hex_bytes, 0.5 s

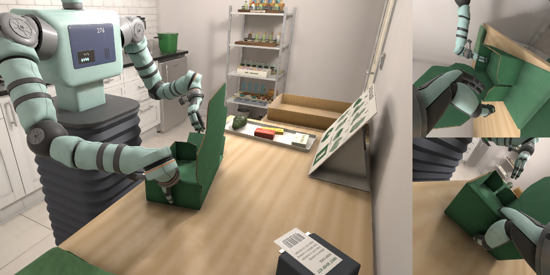R -87 508 687, 1 100 1, 29 -1 96, 4, tips 12 32 102, 16 48 104, 4 49 103. L -9 407 988, 43 86 -27, 26 17 95, 36, tips 13 -14 104, 17 -63 105, 3 -63 105. Base. Camera 528, 1 41 91, 100 -2 0

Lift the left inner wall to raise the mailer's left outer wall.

7FF8097FE800800800FFF80080080080080080080080080085BCD88ADA04D1A5C98BF800800800800800800800800800800800800
